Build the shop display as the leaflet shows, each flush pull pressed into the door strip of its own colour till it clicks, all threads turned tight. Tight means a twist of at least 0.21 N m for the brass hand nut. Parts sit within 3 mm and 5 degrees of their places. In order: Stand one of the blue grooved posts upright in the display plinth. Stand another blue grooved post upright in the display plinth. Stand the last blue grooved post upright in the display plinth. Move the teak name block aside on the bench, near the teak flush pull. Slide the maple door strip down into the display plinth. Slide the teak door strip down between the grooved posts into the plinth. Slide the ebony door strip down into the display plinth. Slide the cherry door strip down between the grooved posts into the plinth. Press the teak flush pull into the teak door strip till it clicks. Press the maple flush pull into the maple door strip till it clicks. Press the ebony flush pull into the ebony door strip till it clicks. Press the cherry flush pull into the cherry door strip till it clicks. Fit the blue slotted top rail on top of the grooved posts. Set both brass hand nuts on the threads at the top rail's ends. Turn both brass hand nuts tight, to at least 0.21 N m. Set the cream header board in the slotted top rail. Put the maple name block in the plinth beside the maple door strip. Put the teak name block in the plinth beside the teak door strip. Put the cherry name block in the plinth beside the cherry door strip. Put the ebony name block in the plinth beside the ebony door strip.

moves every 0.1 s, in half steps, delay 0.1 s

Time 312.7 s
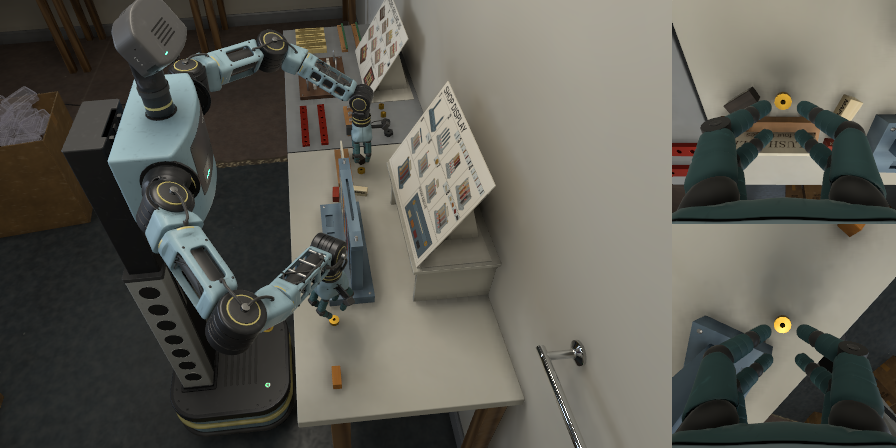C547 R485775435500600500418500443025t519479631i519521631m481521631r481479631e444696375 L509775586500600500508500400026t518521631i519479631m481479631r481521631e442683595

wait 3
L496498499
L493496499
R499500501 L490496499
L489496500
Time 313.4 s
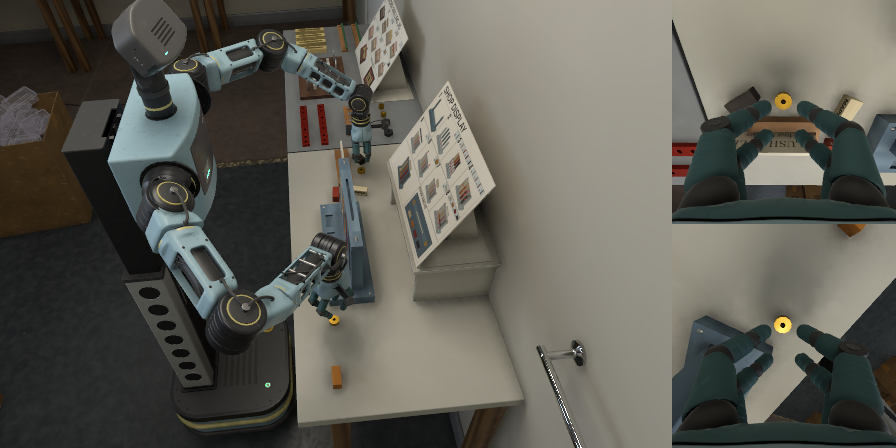C547 R485775436500600500418500443025t519479631i519521631m481521631r481479631e444696375 L508775586500600500508500400026t518521631i519479631m481479631r481521631e442683596

R499500501 L490496499
hold
hold
hold
R500512500 L500512500
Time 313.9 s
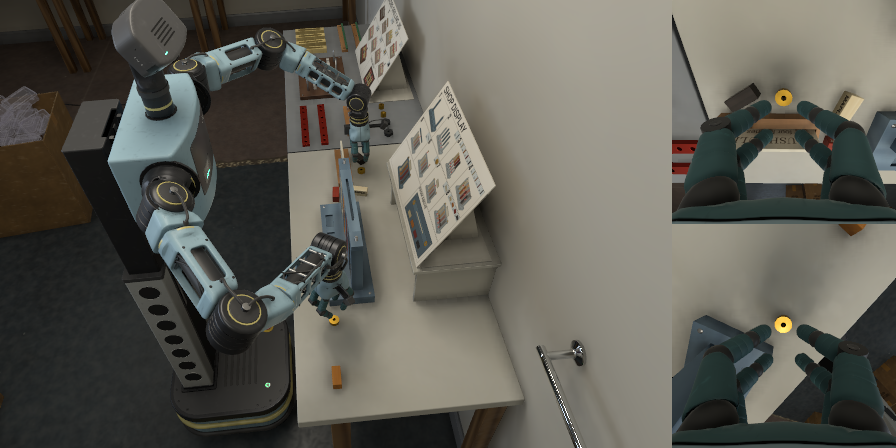C547 R485775436500600500418500443025t519479631i519521631m481521631r481479631e444696375 L508774586500600500508500400026t518521631i519479631m481479631r481521631e441683597

R500526500 L503526500
R500546500 L506546500
R501556499 L507558498500500500500
R500562497 L504564498
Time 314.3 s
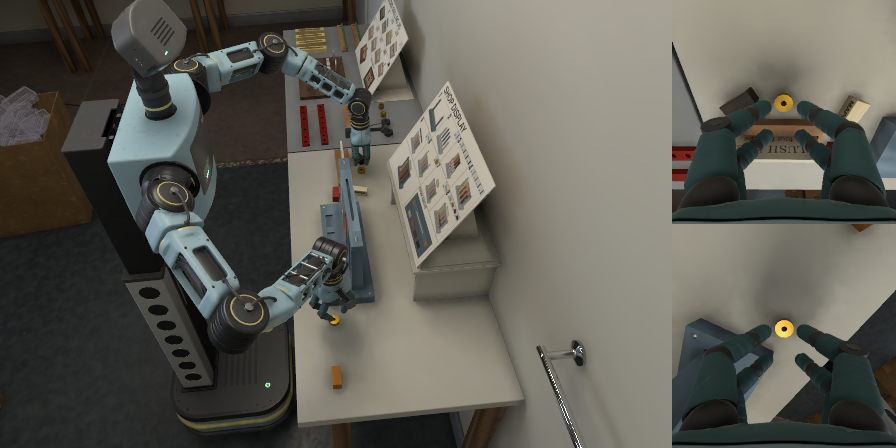C547 R485783436500600500418499443025t519479631i519521631m481521631r481479631e445699377 L509783586499600500508500400026t518521631i519479631m481479631r481521631e443687594

R499556499501500499500 L500560500
R496546499 L497546500
R497532500 L496532499
L496518499
